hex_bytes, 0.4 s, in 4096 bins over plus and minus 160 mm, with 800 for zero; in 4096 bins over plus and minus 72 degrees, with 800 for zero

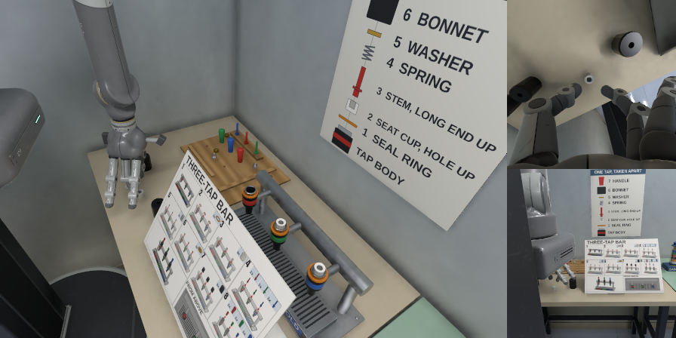R -314 621 664, 0 100 -6, -1 -6 -100, 34, tips 0 -30 176, 30 122 159, 0 28 178, -30 122 159. Camera 703, 4 65 76, 100 -6 0

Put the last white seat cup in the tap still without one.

7EA7EE84B7FC7FC803C68800800800800800800800800800800800800
